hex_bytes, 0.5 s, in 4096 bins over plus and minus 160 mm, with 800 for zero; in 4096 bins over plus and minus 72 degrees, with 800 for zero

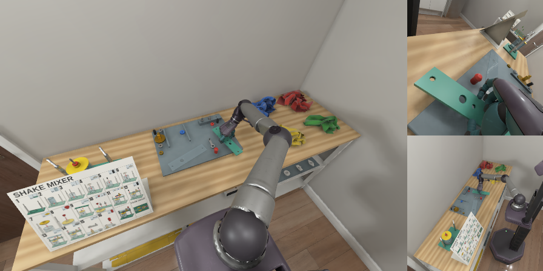R 141 790 645, -1 100 -1, -84 -1 -55, 27, tips 17 19 107, 17 76 108, 6 45 62, -10 43 56, -22 42 51. Base. Camera 830, 0 75 66, 100 0 0

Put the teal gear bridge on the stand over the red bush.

61A9A85FC7FC8018F0E1B800800800800800800800800800800800800800800800800800800
